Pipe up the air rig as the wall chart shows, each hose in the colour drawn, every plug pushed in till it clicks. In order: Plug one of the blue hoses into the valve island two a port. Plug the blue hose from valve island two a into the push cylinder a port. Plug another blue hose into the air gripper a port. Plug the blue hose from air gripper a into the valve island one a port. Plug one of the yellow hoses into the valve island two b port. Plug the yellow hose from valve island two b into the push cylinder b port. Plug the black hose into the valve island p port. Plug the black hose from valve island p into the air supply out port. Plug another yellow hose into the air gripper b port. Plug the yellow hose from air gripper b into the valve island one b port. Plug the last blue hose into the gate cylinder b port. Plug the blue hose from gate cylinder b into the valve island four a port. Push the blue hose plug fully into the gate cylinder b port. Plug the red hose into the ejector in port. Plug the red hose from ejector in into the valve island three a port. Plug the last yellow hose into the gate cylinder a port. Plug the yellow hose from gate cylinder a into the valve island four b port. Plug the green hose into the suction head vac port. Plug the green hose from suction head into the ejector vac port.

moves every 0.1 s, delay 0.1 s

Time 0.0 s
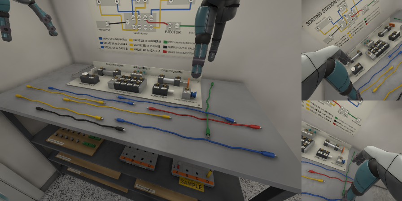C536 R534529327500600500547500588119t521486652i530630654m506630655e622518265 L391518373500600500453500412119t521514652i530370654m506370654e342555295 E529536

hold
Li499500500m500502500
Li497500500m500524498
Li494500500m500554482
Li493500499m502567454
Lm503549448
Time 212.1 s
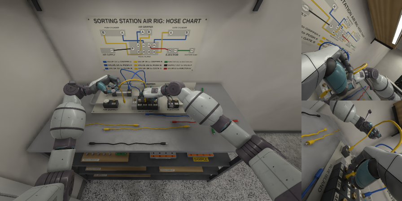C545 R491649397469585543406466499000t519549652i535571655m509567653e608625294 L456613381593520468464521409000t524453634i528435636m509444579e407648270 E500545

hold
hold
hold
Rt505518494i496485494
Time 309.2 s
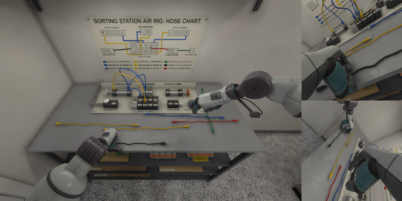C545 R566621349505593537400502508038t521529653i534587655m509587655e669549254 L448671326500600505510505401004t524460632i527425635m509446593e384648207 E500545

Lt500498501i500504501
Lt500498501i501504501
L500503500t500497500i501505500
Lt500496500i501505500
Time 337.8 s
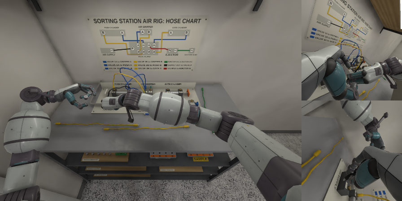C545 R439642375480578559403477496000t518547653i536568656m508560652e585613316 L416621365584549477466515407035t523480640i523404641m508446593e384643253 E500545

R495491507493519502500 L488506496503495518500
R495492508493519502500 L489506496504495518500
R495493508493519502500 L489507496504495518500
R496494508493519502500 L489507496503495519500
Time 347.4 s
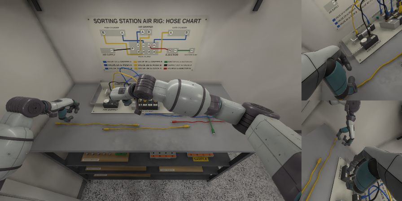C545 R462626365487591540404478517029t522533653i534583654m509583654e604600316 L383648359501600505484505401009t524463633i526421635m509446593e365633225 E500545

R558498491498499495500
R558498492498498495500
R558498492499498496500
R558498491499499496500e546475470
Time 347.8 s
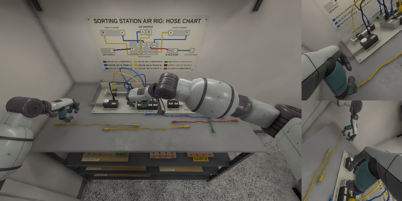C545 R485624361491592539402484515029t522533653i534583654m509583654e624592307 L383648359501600505484505401009t524463633i526421635m509446593e365633225 E500545

R559498490498499496500
R558497491498498495500
R558497492498498495500
R558498491498499496500 L500502500
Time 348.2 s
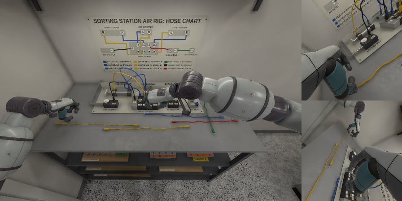C545 R509623358495592538401490513029t522533653i534583654m509583654e643583293 L383648359501600505484505401009t524463633i526421635m509446593e365633225 E500545

R558498491499499496500 L499512501500497500500
R558498491499499496500 L498523501500494500500
R558497491499498496500 L497533501500492500500
R558497491498498496500 L497535502500491500500
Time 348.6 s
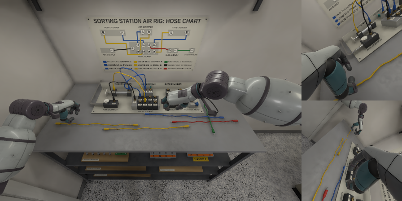C545 R533622354500593538401495511029t522533653i534583654m509583654e657573276 L383653359501600505488505401009t524463633i526421635m509446593e367635223 E500545

R554498492498499496500 L498534502500494500500
R549498493499499496500e517478465 L499529501
R542498494499499496500 L499523500
R533498496 L499517500
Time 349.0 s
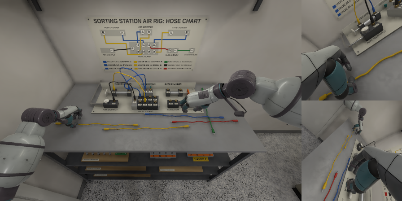C545 R555621351503593537400500509029t522533653i534583654m509583654e666564260 L382666360501600505496505400009t524463633i526421635m509446593e372640221 E500545

R519500497 L500509500
hold
hold
hold
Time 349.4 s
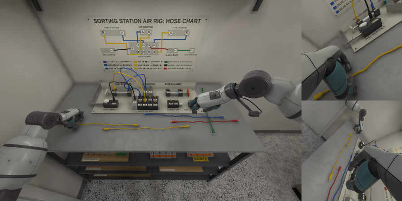C545 R564621349505593536400502508029t522533653i534583654m509583654e669561253 L382671360500600505496506400009t524463633i526421635m509446593e374641220 E500545

R500500501
hold
hold
R500500501
hold
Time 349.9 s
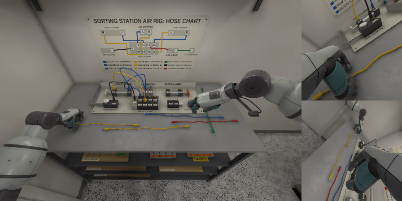C545 R564621349505593536400502508029t522533653i534583654m509583654e669561253 L382671360500600505496505400009t524463633i526421635m509446593e374641220 E500545

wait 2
L500501501
L499503501
L499504500
L500500500
hold
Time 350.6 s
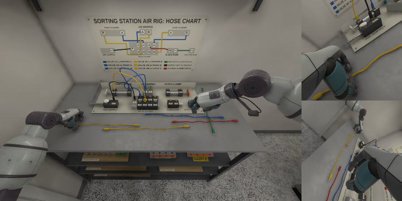C545 R564621350505593536400502508029t522533653i534583654m509583654e668561254 L382671360500600505496505400009t524463633i526421635m509446593e374641220 E500545

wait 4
L500501500
hold
hold
L500503500
hold
hold
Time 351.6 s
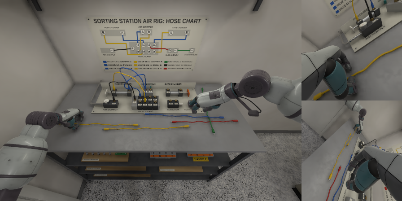C545 R564621350505593536400502508029t522533653i534583654m509583654e669561253 L382671360500600505496505400009t524463633i526421635m509446593e374641220 E500545

Rt500497500i500503500m500503500 Lt500499501i500502500
Rt500494500i500506500m500506500 Lt500496501i500505500
Rt500492500i500507500m500507500
Lt500496500i500505500
Rt500497500 Li500505500
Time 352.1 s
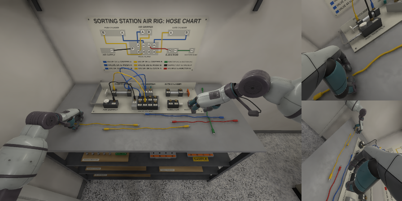C545 R564621350505593536400502508039t521528653i534588654m509588654e668561254 L382671360500600505496505400004t524460633i526425635m509446593e374641220 E500545

Lt500498500i500505500
Lt500497500i500505500
L500503500t500497500i500505500
Lt500496500i500504500
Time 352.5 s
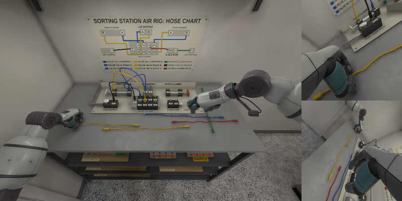C545 R564621350505593536400502508045t521525653i534590654m509590654e669561253 L382671360500600505496505400000t524457633i527430635m509446593e374641220 E500545

Li500504500
Lt500496500i500504500
Lt500496501
Li500504499
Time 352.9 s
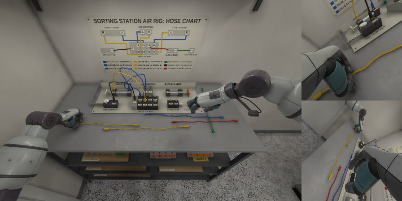C545 R564621350505593536400502508045t521525653i534590654m509590654e668561254 L382671360500600506496506400000t524454633i528434635m509446593e374641220 E500545

Lt501492496i501507496m500500498
Lt503484491i504516490m500501496
Lt504477486i505522485
Lm500500496
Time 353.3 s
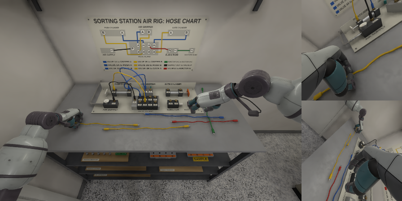C545 R564621350505593536400502508045t521525653i534590654m509590654e668561254 L382671360501600506496506400000t524453633i528434635m509446591e374641220 E500545

Lm500500496
L500501500m500500496
L501488499m500500496
L503473499m500500496
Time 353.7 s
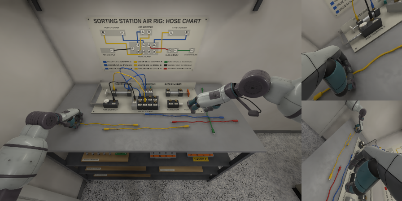C545 R564621350505593536400502508045t521525653i534590654m509590654e668561253 L382671360500600505496505400000t524453634i528435636m509446586e374641220 E500545

L505462500499500497500t504477485i505522484m500500496
L508464499498500492500m500500496
L510467498496500487500m500499497
L511470498495500483500
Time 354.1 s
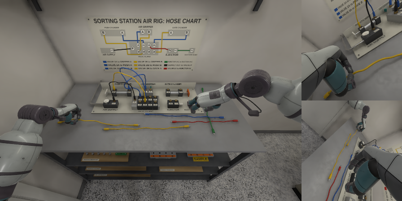C545 R564621350505593536400502508045t521525653i534590654m509590654e669561253 L384658360505600505497505400000t524453634i528435636m509446581e370639223 E500545

L512468498495500480500m500498498
L514467497495500480500
L516465497494501480500e503501519
L517465497494501480500
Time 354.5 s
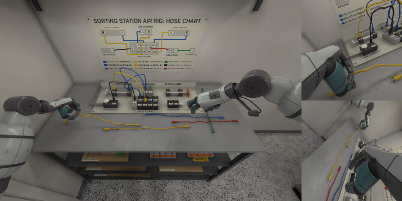C545 R564621350505593536400502508045t521525653i534590654m509590654e669561253 L390645358530595499497500400000t524453634i528435636m509444579e370637228 E500545

L517465498494500480500
L516465498495500480500
L516465497495501480500
L516466497495501480500t504476485
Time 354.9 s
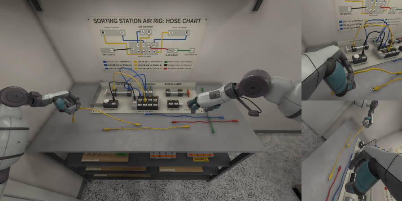C545 R564621350505593536400502508045t521525653i534590654m509590654e669561253 L398630357555583492496493400000t524453634i528435636m509444578e371638235 E500545

L517466497494500480500
R498501501 L518467497494500480500
R487504503 L518470497495500481500e515508514
R475508506 L522473496495501482500e518510512
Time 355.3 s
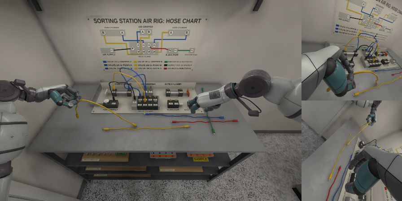C545 R564621350505593536400502508045t521525653i534590654m509590654e669561254 L406614355575564487493488401000t523453634i528435636m509444578e375639241 E500545

R464512508 L531475494496501486500e518511509
R458513510 L541473493497500490500
R454514510 L548475491498500492500
R453514510 L551477490498500492500
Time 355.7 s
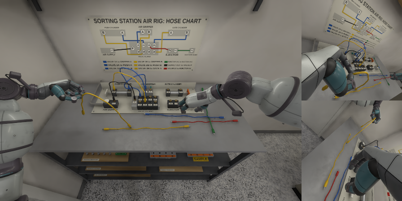C545 R551625353505593535400503508045t521525653i534590654m509590654e663568265 L420603353587547483490484402000t523453634i528435636m509444578e381643246 E500545

R452515510 L551480491498500492500e524513507
R452515510501499501500 L548484497498500491500
R453514511 L533499515499500493500
R454514511e470519534 L516516532
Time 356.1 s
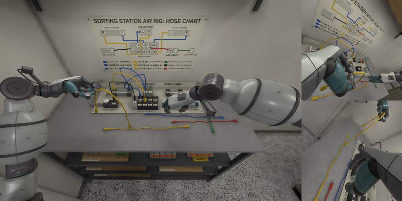C545 R531631357505593536400502508045t521525653i534590654m509590654e652578282 L440594350591537482488483402000t523453634i528435636m509444578e390648249 E500545

R457513510501500500500e471517531 L502525540500500498500
R462512509e473516526 L494526538
R469510506e477514519 L492524531
R476506504e482510514 L494517523
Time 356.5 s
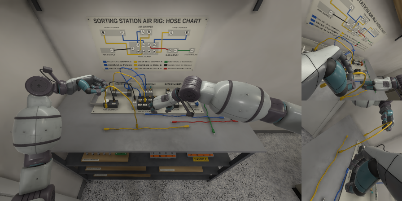C545 R514637361505593536400502508045t521525653i534590654m509590654e640585295 L444601363592533481486482403000t523453634i528435636m509444578e395648256 E500545

R487503502e490506508 L497510512
R496503500e497503502
hold
hold
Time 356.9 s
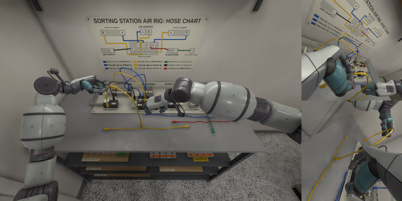C545 R507639362505593536400502508045t521525653i534590654m509590654e635588299 L442607370592533481487483402000t523453634i528435636m509444578e396648258 E500545

hold
hold
R499500500 L499500501
hold
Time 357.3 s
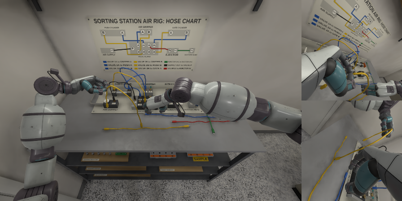C545 R507639363505593536400502508045t521525653i534590654m509590654e635588299 L442606370592534482487483402000t523453634i528435636m509444578e396648259 E500545

R500501499
hold
hold
hold
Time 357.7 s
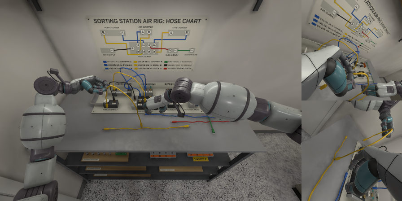C545 R507639362505593537400502508045t521525653i534590654m509590654e635588299 L442606370592534482487483402000t523453634i528435636m509444578e396648259 E500545

hold
R496502490501499500500
R492504479502498500500
R489505469502498500500
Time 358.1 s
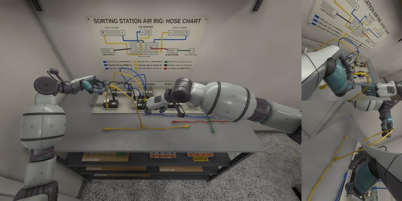C545 R506639361504593537400502507045t521525653i534590654m509590654e635589299 L442606370592534482487483402000t523453634i528435636m509444578e396648259 E500545

R488505466503498500500
R486506465503497500500
R484508467503497501500
R478510474502498501500
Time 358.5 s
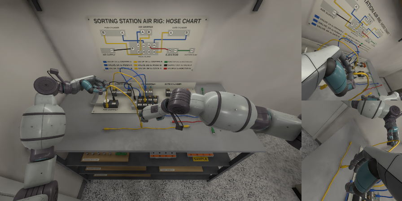C545 R502642348503591541400502504045t521525653i534590654m509590654e635593296 L442606370592534482487483402000t523453634i528435636m509444578e396648259 E500545

R473513482501499500500
R470517495
R472519507e475515515
R481522518
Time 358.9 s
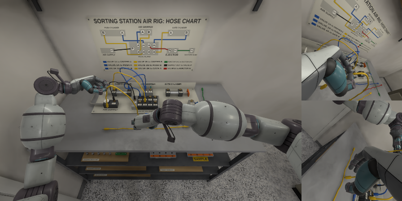C545 R491647341502590543400501502045t521525653i534590654m509590654e628602298 L442606370592534482487483402000t523453634i528435636m509444578e396648259 E500545

R490522523
R497520524
R500518521
R501514517
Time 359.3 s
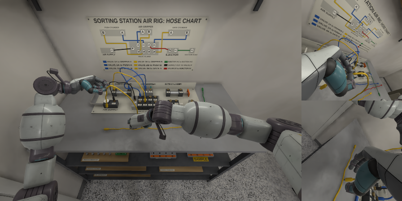C545 R486656348502591542400502502045t521525653i534590654m509590654e621605302 L442606370592534482487483402000t523453634i528435636m509444578e396648258 E500545

R500511512
R500505507
hold
hold
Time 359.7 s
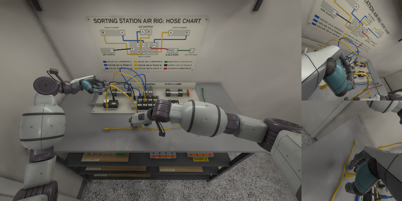C545 R486660354502591542400501502045t521525653i534590654m509590654e620605302 L442606370592534482487483402000t523453634i528435636m509444578e396648258 E500545

R500500499
hold
hold
hold
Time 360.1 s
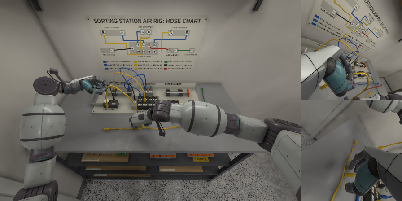C545 R486660354502590543400501502045t521525653i534590654m509590654e620605302 L442606370592534482487483402000t523453634i528435636m509444578e396648258 E500545

R500499500
hold
hold
hold
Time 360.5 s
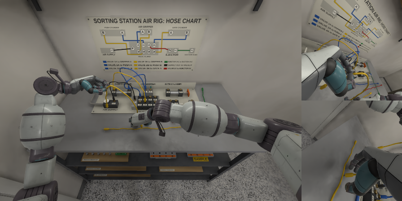C545 R486660354502590543400501502045t521525653i534590654m509590654e620605302 L442606370592534482487483402000t523453634i528435636m509444578e396648258 E500545

R500502500501499501500t500502500i500499500m500499500
R500502500501499502500t500505500i500496500m500496500
Rt500505500
Rt500504500i500496500m500496500
